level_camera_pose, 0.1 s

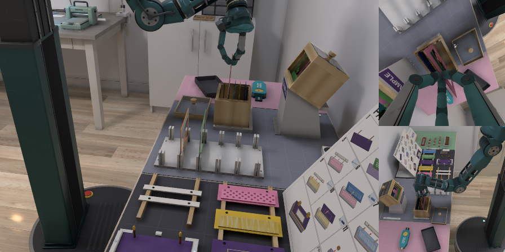R 146 327 1019, -2 100 0, -35 -1 94, 0, tips 0 -7 152, 8 5 152, -6 3 152. Base. Camera 535, 1 49 87, 100 -3 0
R536582505498600500465499594000t500500500i500500500m500500500 B500500500

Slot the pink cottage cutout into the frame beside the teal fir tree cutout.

R536587505498600500465499594011t500514491i478487485m521488485
